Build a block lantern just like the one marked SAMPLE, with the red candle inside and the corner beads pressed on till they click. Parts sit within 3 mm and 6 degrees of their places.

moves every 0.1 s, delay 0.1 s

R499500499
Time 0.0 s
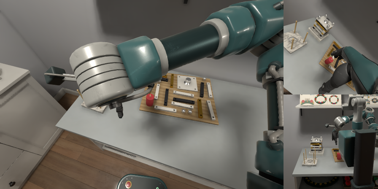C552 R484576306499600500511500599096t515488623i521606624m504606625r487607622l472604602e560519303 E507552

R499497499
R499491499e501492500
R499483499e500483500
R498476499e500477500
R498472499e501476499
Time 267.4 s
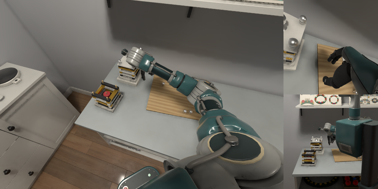C554 R511626381500600500570500571046t515516624i524577626m506577625r490540566l479539560e561595318 E474554

R557507507500518500500
R556507507500519500500
R554508507500520499500
R551507506500520499500e514494495
R549507506500520499500e512494496
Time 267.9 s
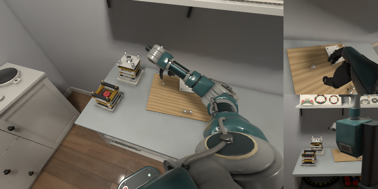C554 R540630385500600500590500544046t515516624i524577626m506577625r490540566l479539560e573594313 E474554

R548507506501520499500e509495497
R546508505501520499500
R546507505500520499500
R546507505500520500500
R545506506501520500500
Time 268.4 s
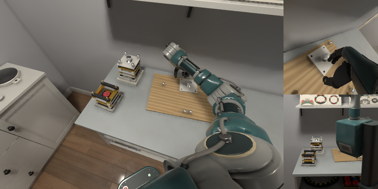C554 R564635388500600500600500510046t515516624i524577626m506577625r490540566l479539560e577591312 E474554

R543508505501518499500
R531515502500513499500
R518521500500508499500
R507515499
R502505499
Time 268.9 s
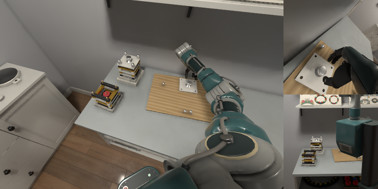C554 R582642391500600500598500483046t515516624i524577626m506577625r490540566l479539560e575591313 E474554

hold
hold
hold
hold
R499510498500502500500
R499520497500503500500
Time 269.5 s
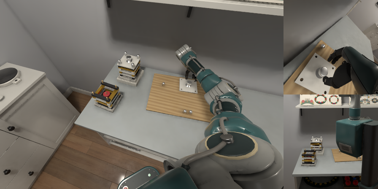C554 R583643391500600500598500482046t515516624i524577626m506577625r490540566l479539560e575591313 E474554

R498524497
R499520497
R500511498
R500503498
hold
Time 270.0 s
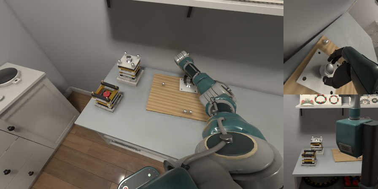C554 R583653391500600500598500479046t515516624i524577626m506577625r490540566l479539560e571595313 E474554

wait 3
Rt502513500i497490500m497490501
hold
Ri498489500m498489500
Rt501507500i499492499m500493499
Rt501510499i499487498m500494499
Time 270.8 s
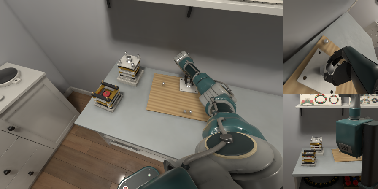C554 R583653391500600500598500479029t516525625i521569626m504568626r490540566l479539560e571595314 E474554

Rt501513498m501492498
Rt501517496m501490496
Rt501520494m501489495
Rt501521494m501488494
Rt501523494
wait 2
R497485498500498500500
R493471498500495500500e512490499
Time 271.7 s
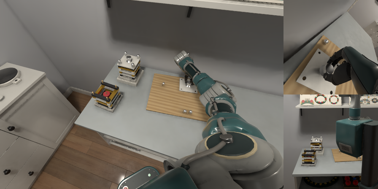C554 R583653391500600500598500479026t517525625i521567627m505565626r490540566l479539560e571595314 E474554

R487466496501490500500
R480471495500484500500
R476480494500480501500
R475485495499480501500
R475490495499480500500
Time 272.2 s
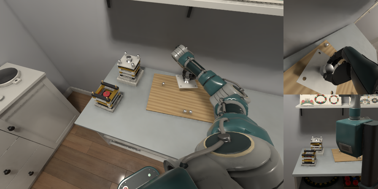C554 R574639389500600500600500505026t517525625i521567627m505565626r490540566l479539560e579591310 E474554

R475491495500480500500
R475492494500480501500
R476491494500480501500
R476491495500480500500
R475491495500480500500
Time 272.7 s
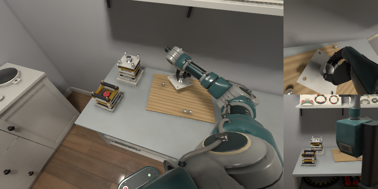C554 R562635387500600500592500539026t517525625i521567627m505565626r490540566l479539560e584590307 E474554

R475491495500480501500e508492498
R475492494500479501500
R476491495500479500500
R475491494500480500500
R475491495500480501500
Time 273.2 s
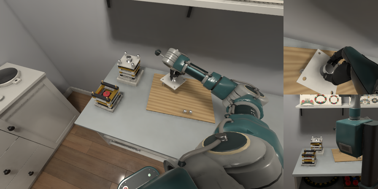C554 R549631385501600500571499570026t517525625i521567627m505565625r490540566l479539560e588587306 E474554

R475491494500480501500
R475491494500480500500
R473491494500480500500
R472491495500480501500
R472491494500480501500
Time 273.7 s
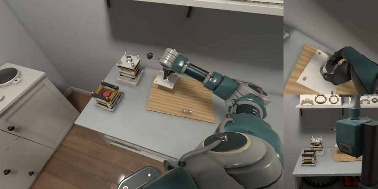C554 R536627383501600500542499591026t517525625i521567627m505565625r490540566l479539560e589585306 E474554

R472491494500480500500
R471490494500480500500
R470490494500480501500
R469490494500479501500
R468490493500479500500
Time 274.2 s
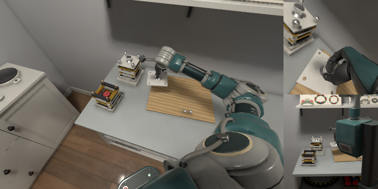C554 R521623380500600500507500600026t517525625i521567627m505565625r490540566l479539560e588585307 E474554

R467490493500480500500
R465490493500480500500
R464489492500480501500
R462489492500480501500e486500511
R461489492500480500500
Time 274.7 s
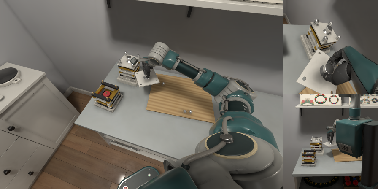C554 R504618377500600500471500596026t517525625i521567627m505565625r490540566l479539560e582587311 E474554

R459488492500480500500
R456488491500480501500
R452487490501480501500
R449487490501480501500
R446486489500480500500
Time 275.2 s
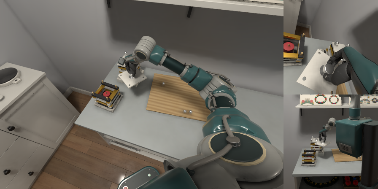C554 R482612374500600501439499579026t517525625i521567627m505565625r490540566l479539560e570588319 E474554

R445487489500480500500
R443486488500480501500
R444487488501480501500
R445491488501480501500
R449499489501482500500
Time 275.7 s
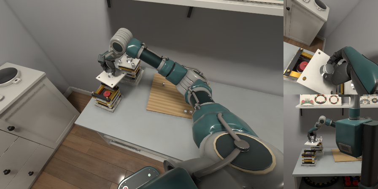C554 R453606369499600501415499552026t517525625i521567627m505565625r490540566l479539560e548588326 E474554

R465513492500488500500
R484522495500494500500
R497518498
R500507499
hold
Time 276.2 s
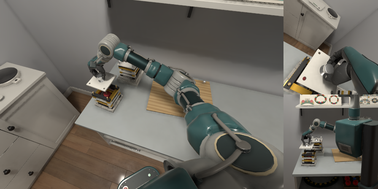C554 R441612367499600501408499538026t517525625i521567627m505565625r490540566l479539560e536589327 E474554

hold
hold
hold
R504501491499500501500
R508504484497500501500
R509509481496500501500
